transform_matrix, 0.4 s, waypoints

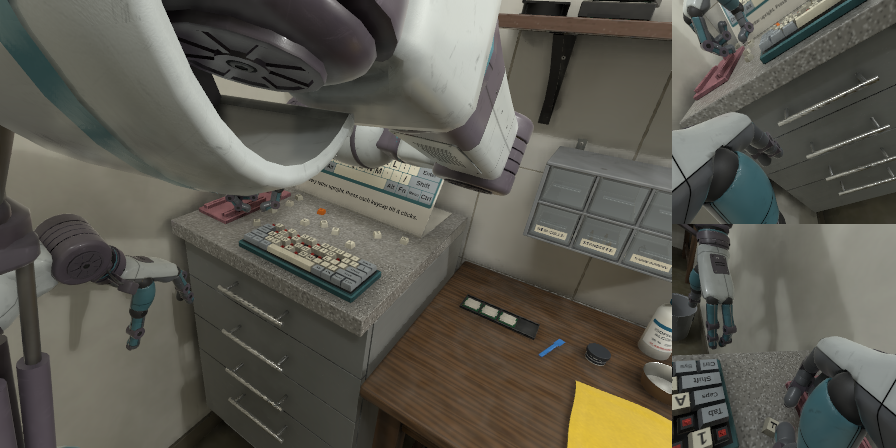R 581 152 905, 0 0 -100, -49 87 0, 9, tips 24 38 133, 26 79 135, 9 54 92. L 293 200 783, 2 2 -100, -100 1 -2, 119, tips 22 14 152, 30 -130 154, 6 -130 154. Base. Camera -162 -305 1332, 84 28 -47, 35 -93 7
right matrix: -0.872 -0.490 0.002 0.581 -0.490 0.872 0.002 0.152 -0.003 0.000 -1.000 0.905; gripper: 0.009; thumb: 0.024 0.038 0.133; index: 0.026 0.079 0.135; middle: 0.009 0.054 0.092
left matrix: -0.014 -1.000 0.020 0.293 -1.000 0.015 0.020 0.200 -0.020 -0.019 -1.000 0.783; gripper: 0.119; thumb: 0.022 0.014 0.152; index: 0.030 -0.130 0.154; middle: 0.006 -0.130 0.154
base: 0.000 0.000 0.000

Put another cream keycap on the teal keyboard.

right matrix: -0.872 -0.489 -0.001 0.580 -0.489 0.872 0.001 0.152 0.000 0.001 -1.000 0.873; gripper: 0.001; thumb: 0.024 0.043 0.133; index: 0.026 0.072 0.135
left matrix: -0.014 -1.000 0.018 0.292 -1.000 0.015 0.020 0.200 -0.020 -0.018 -1.000 0.782; thumb: 0.021 0.014 0.152
